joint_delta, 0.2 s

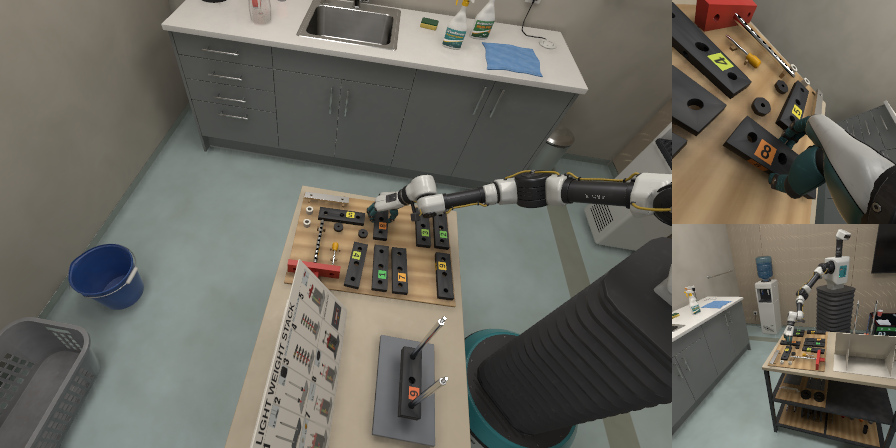R joints 3 53 55 40 -36 18, 342 -728 28, -6 -7 -100, 78 -62 0, 44, tips 15 17 124, 24 76 126, 7 76 125, -10 42 56, -22 42 51. Torso joints 410. Base. Camera 956 -175 1048, -36 -48 -80, -85 51 7

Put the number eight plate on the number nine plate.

R457539562511478550485t503531491i498483496m499484495r499501499l500500500 B500500500
